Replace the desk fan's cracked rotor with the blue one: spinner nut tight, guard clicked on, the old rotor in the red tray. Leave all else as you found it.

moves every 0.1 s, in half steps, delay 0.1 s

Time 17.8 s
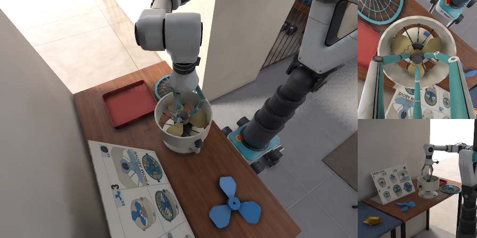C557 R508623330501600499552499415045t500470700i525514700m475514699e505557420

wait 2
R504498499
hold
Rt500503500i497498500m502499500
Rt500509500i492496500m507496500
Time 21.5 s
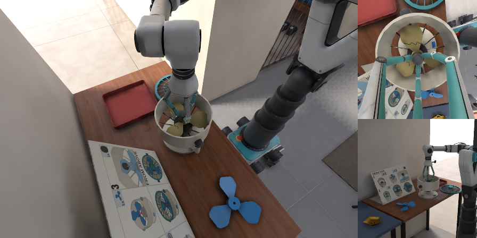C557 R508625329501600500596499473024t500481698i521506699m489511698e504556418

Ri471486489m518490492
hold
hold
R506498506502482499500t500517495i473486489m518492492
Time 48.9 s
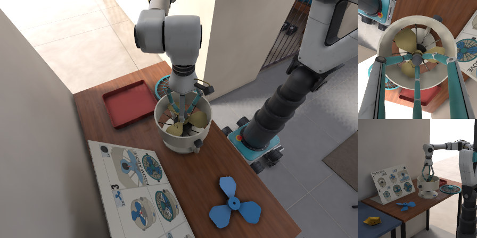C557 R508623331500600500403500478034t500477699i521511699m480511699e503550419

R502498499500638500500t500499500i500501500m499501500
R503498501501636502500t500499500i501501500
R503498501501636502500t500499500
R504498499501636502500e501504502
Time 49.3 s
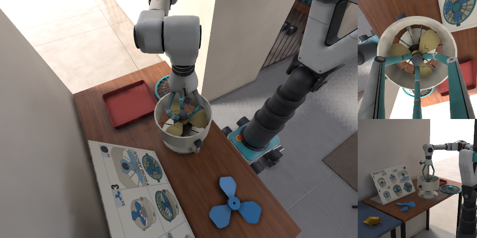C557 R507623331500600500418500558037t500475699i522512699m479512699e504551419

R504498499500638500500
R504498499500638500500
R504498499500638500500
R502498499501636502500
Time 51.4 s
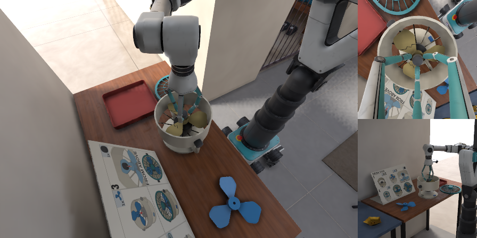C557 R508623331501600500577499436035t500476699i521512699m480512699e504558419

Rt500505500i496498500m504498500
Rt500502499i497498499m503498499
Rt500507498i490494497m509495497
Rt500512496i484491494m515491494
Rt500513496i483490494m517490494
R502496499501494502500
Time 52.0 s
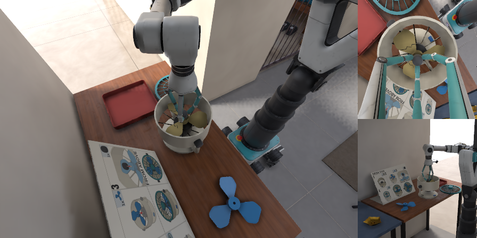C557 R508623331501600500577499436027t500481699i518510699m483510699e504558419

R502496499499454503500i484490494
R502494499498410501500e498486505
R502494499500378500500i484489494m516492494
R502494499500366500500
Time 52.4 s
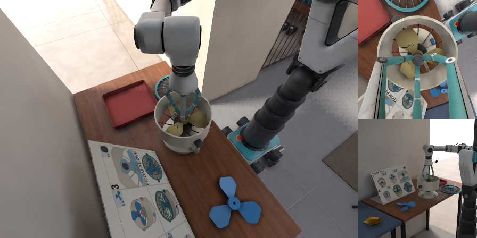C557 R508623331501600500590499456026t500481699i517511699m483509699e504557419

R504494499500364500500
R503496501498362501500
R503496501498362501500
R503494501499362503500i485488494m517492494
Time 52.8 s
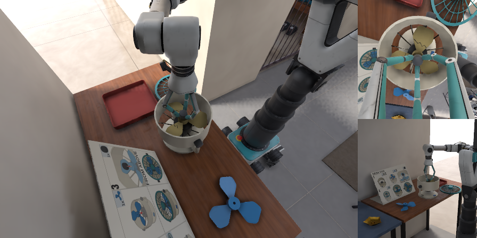C557 R508623331501600500589499545026t500481699i516511699m483509699e504555419

R502494499501364502500
R502494499501364502500e499484503
R502494499500364500500
R502494499500362500500
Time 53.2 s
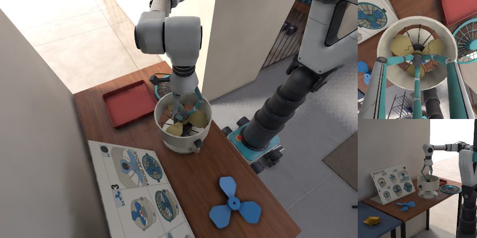C557 R508623331500600501527499596026t500481699i516510699m483510699e504552419

R502494499500362500500
R502494499500362500500
R502494499500364500500i486489495
R502494499499364498500
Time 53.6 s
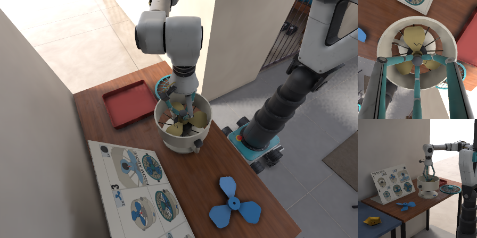C557 R508623331500600501455499589026t500481699i517510699m483509699e504551419

R502494499499362498500
R502494499499362498500
R502494499498362501500
R502494499498364501500e499488504
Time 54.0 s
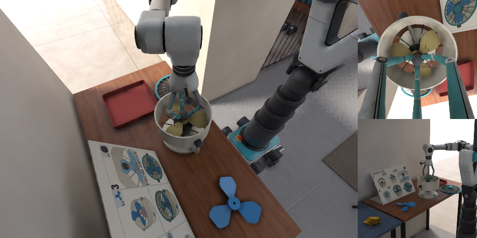C557 R508623331500600500404500527026t500480699i517509699m483509699e503551419

R502494499500364500500
R502494499500364500500
R502498499500362500500
R502500499500370500500i483491493m514491494
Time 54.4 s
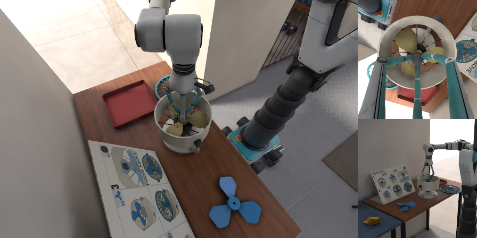C557 R508622331500600499421499438025t500481699i518509699m485510699e503549420

R503498501500408500500
hold
hold
R504498499
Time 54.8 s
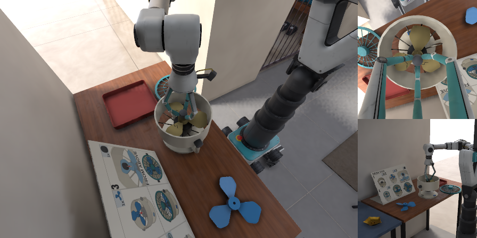C557 R507622331500600499461499408025t500481699i518509699m484510698e503548420

hold
Ri483491494m514490495
R502492499
R504482499
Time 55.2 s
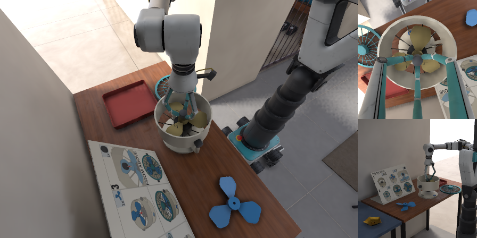C557 R508622331500600499462499408025t500481699i517509699m484510699e503548420

R506466498500506500500
R512454493500514500500
R531442480500526500500
R553438464502534499500
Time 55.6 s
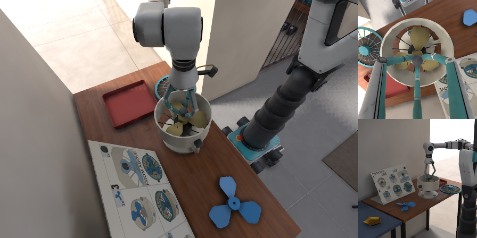C557 R508618330500600499458499409025t500481699i517509699m484510699e503547419

R580450445503538501500
R597466433501540502500e498482418
R609492426500540500500
R609514426500542500500
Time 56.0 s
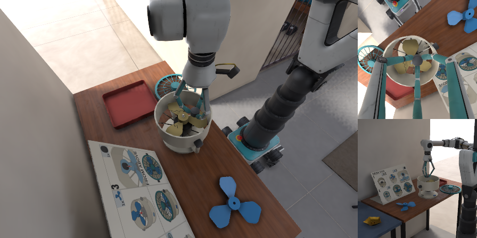C557 R522609320500600500437500422025t500481699i517509699m484510699e502542404

R606540430500542500500
R598560435500542500500
R586582443499540498500
R574596452499540498500
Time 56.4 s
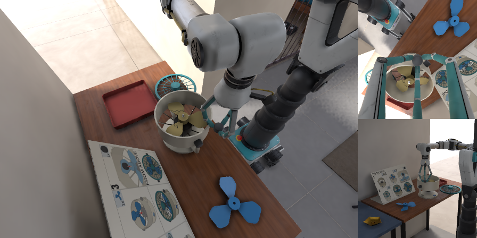C557 R538615309500600500421500438025t500481699i517509699m484510699e504546391

R566608459498540501500
R559612464498542501500
R552612468498542501500
R544608474498540501500
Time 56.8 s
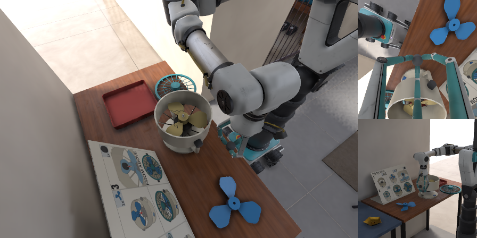C557 R551636301500600500407500463025t500481699i517509699m484510699e509560377

R534598481498540501500
R523584487498540501500
R514564493498534501500
R507548495498526501500
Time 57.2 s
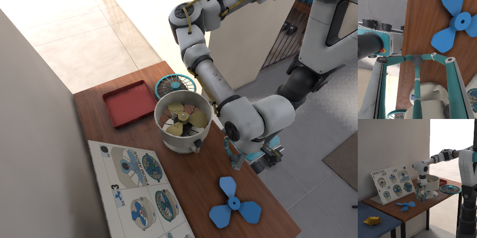C557 R556652297500600500401500484025t500481699i517509699m484510699e513568374

R504532499i483492494
R502520499
R502510499500502500500
hold
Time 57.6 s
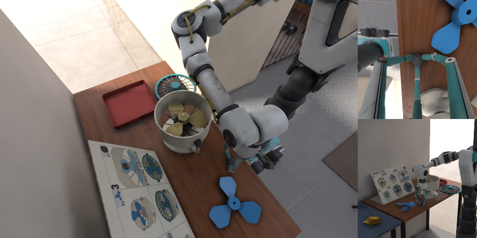C557 R556659297500600500400500495025t500481699i517510699m483510699e514572374

hold
hold
R504498501t500506498i492495497m508495497
R504496501t500499500i500500501m500500501
Ri501500500m499500500
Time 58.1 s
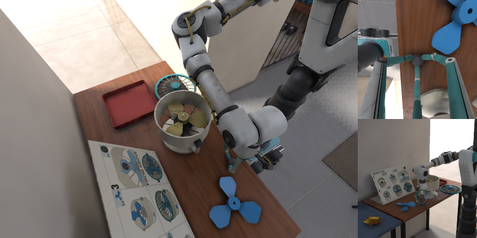C557 R556659297500600500400500496026t500481699i517510699m483510699e514572374

R502496499t500499500i501501500m499501500
R502496499t500498500i501501499m499501499
R502494499t500497500i502501500m498501500
R502492499t500492500i507504500m493504500
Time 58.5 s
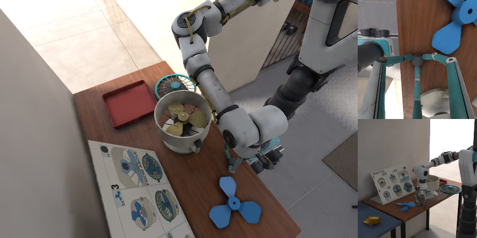C557 R556659297500600500400500496031t500479699i519512699m481511699e514572374

R502490499t500488500i511506500m489506500
R502482499i509505500m491505500
R503470501499502503500
R502450506491510510500
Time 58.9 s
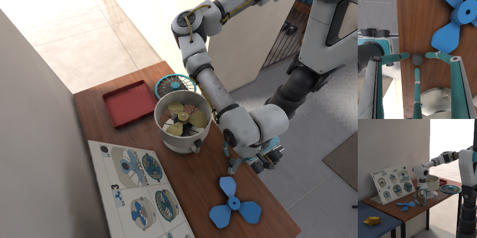C557 R556657297500600500400500496054t500466699i529517699m471517699e514571374

R500432513483520517500t500499501
R499416526478528523500
R495408538477530523500
R490406548474530522500
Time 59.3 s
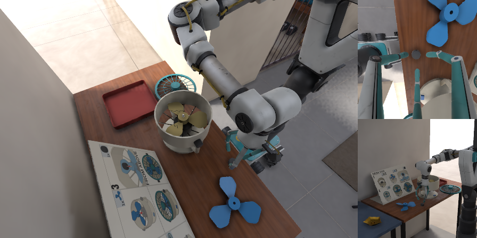C557 R556647299491599492401492506057t500465700i530518699m470517699e511566377

R486408554471530521500
R481410560471530521500
R479414561471528521500
R474418563471528519500
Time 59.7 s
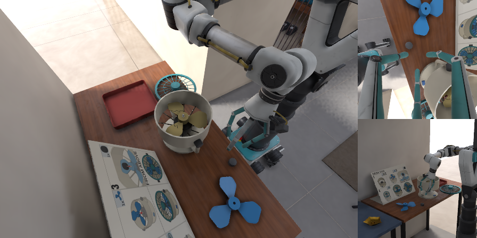C557 R552630307476595478405482526057t500465700i530518699m470517699e507558385

R470422564470528517500
R462426565475532507500
R456432565480536497500
R443444565483538489500
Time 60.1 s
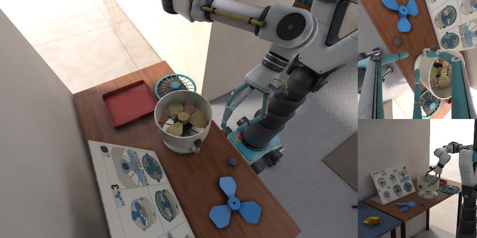C557 R545616318462587467414480546057t500465700i530518699m470517699e504551397

R433458567484538486500
R424472566484538485500
R421484563484538486500
R425494557484538486500
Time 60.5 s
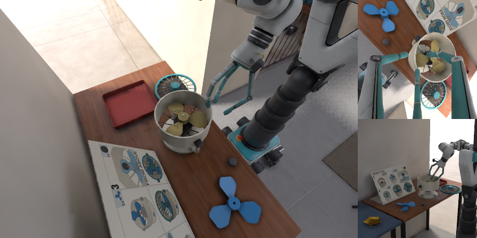C557 R532608331461586467427494569057t500465700i530518699m470517699e504548427

R432502548483538487500
R447508536482538485500
R462508524483536487500
R479504514488526491500
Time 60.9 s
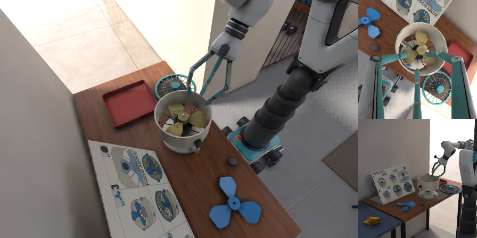C557 R521608339461586467443506582057t500465700i530518699m470517699e509549441

hold
hold
hold
R493508486508500497500t500501499
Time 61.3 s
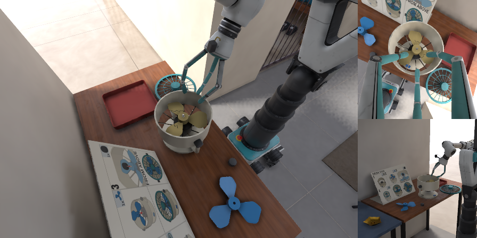C557 R518609341461586467453512587057t500465700i530518699m470517699e510550445

R482520473513502495500t500501500i500499501
R465538457517502494500
R459552451519502493500
R462564454519502493500e485520442
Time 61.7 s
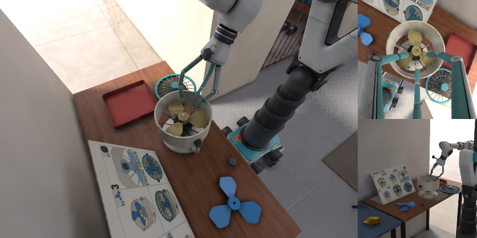C557 R514614337463589474454507589056t500465700i530517700m470517699e507553436

R469566462518502496500
R480562473518502496500
R490552484516502496500
R497538492511502496500
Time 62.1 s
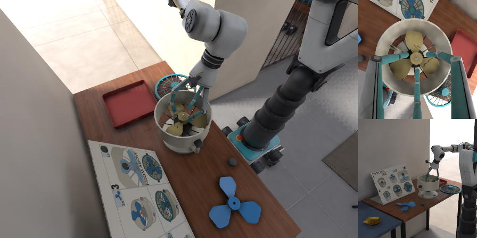C557 R509624331466593483455500589056t500466700i530517700m470517699e506555428

R501528497
hold
R502506499
hold
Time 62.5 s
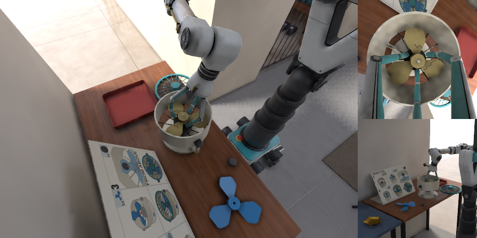C557 R508630331468594488456496590056t500466700i530517700m470517699e505558424

hold
hold
Rt500503500i497498500m502499501
Rt500509500i492496500m507496501
Rt500513499i489494499m510494500
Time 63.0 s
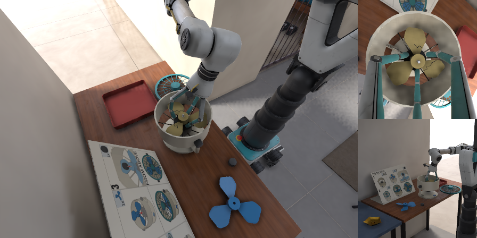C557 R508631331468594488456496590055t500466700i529516700m470517699e505558424

Rt500502499i497499499m502499499
Rt500506498i491495497m508495497
Rt500514496i483491494m517490494
Rt500520494i476486491m525486491
